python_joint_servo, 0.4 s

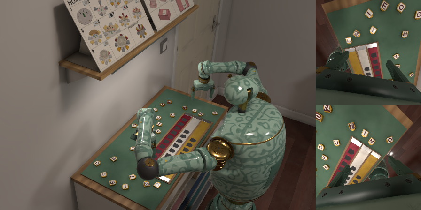R joints 105 61 -84 117 140 -123 -43, 431 -280 184, -1 0 -100, -61 -80 1, 110. L joints 108 61 -87 117 140 -120 -12, 430 279 185, 0 0 -100, 94 -34 0, 110. Torso joints 296. Base. Camera -316 1269 1407, 45 -65 -61, -81 -59 3
right.servo_j([1.828, 1.067, -1.465, 2.045, 2.448, -2.144, -0.758])
right.gripper.move(0.110)
left.servo_j([1.880, 1.068, -1.524, 2.049, 2.437, -2.101, -0.204])
left.gripper.move(0.110)
torso.move(0.296)
base.move(0.000, 0.000, 0.000)

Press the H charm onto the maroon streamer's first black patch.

right.servo_j([1.846, 1.095, -1.435, 2.098, 2.463, -2.155, -0.724])
left.servo_j([1.904, 1.096, -1.500, 2.101, 2.456, -2.115, -0.170])
torso.move(0.252)
